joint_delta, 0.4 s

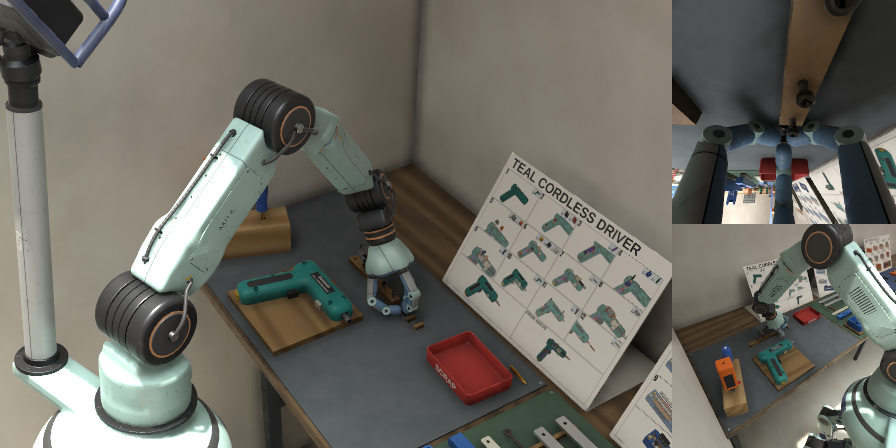R joints 4 37 99 -39 49 72, 464 -154 9, -12 -48 -87, 72 -64 25, 9, tips 0 -12 132, 10 6 132, -11 6 133. Torso joints 256. Base. Camera -714 -932 1263, 63 50 -59, 63 -78 0

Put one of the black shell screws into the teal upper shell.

R500503499499498502501t500500500i500500500m500500500 B500500500
